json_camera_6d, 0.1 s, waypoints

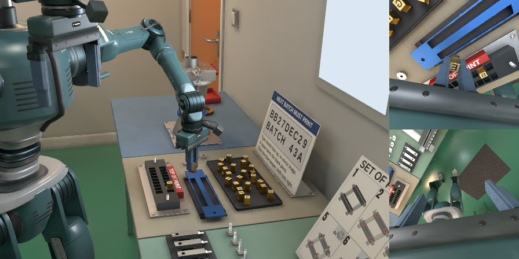R -203 -67 768, 0 93 38, -46 33 -82, 110. L -7 113 1473, 0 93 38, -57 31 -76, 15. Base. Camera 749, 0 -93 -38
{"right": {"position": [-0.203, -0.067, 0.768], "rotation": [0.888, 0.178, -0.424, -0.460, 0.334, -0.823], "gripper": 0.110}, "left": {"position": [-0.007, 0.113, 1.473], "rotation": [0.823, 0.216, -0.525, -0.567, 0.311, -0.762], "gripper": 0.015}, "base": [0.000, 0.000, 0.000]}

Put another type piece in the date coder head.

{"right": {"position": [-0.203, -0.067, 0.768], "rotation": [0.888, 0.177, -0.424, -0.460, 0.334, -0.823], "gripper": 0.110}, "left": {"position": [-0.072, 0.104, 1.494], "rotation": [1.000, 0.000, 0.008, 0.007, 0.380, -0.925], "gripper": 0.000}, "base": [0.001, 0.000, -0.001]}
